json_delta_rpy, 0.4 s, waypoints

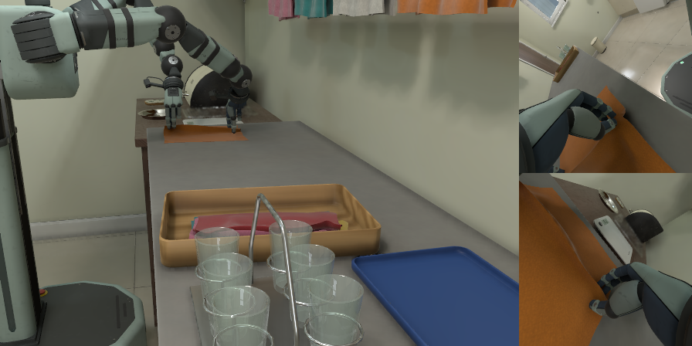R 583 52 13, 1 0 -100, 10 99 0, 21, tips 13 22 105, 21 57 106, 5 54 105, -8 34 56. L 390 74 31, 0 -1 -100, 11 99 -1, 0, tips 14 -36 102, 20 -46 105, 5 -44 104, -8 -36 47. Base. Camera 214 -1466 342, 28 91 -29, 96 -29 0

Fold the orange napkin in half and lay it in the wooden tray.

{"right": {"position": {"x": -0.9, "y": -2.2, "z": -5.3}, "rotation": {"roll": 0.5, "pitch": 0.1, "yaw": -0.1}, "grip": 0.09, "thumb": {"thumb_x": 0.0, "thumb_y": 9.3, "thumb_z": 0.0}, "index": {"index_x": -1.1, "index_y": -1.7, "index_z": -1.1}, "middle": {"middle_x": 0.0, "middle_y": -8.5, "middle_z": 0.1}, "ring": {"ring_x": 0.0, "ring_y": 0.2, "ring_z": -1.3}}, "left": {"position": {"x": 0.3, "y": -0.3, "z": 0.2}, "thumb": {"thumb_x": -0.3, "thumb_y": -6.8, "thumb_z": -2.3}, "index": {"index_x": -1.3, "index_y": 5.9, "index_z": -2.2}, "middle": {"middle_x": -0.1, "middle_y": 2.0, "middle_z": -1.4}, "ring": {"ring_x": 0.0, "ring_y": -0.1, "ring_z": 0.8}}, "base": {"forward": -0.3, "left": 0.1, "turn_left": 0.0}}
